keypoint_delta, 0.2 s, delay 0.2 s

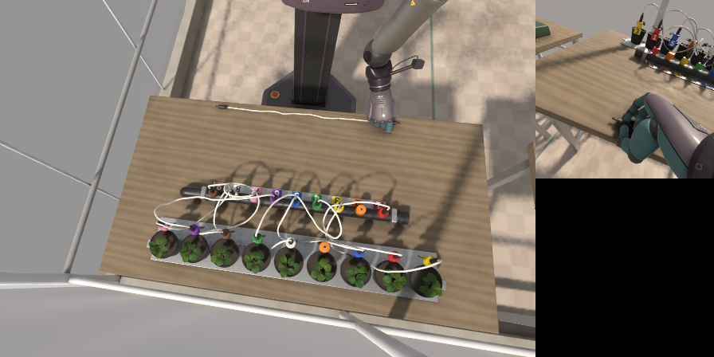R 329 914 479, 37 93 -6, -16 0 -99, 0, tips 19 37 105, 19 58 106, 7 45 63, -10 42 56, -22 42 51. Base. Camera 909, -7 95 32, 100 7 0

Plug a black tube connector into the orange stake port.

R497484496501499500501499500t503524482i506474481m500500500r500500500l501500500
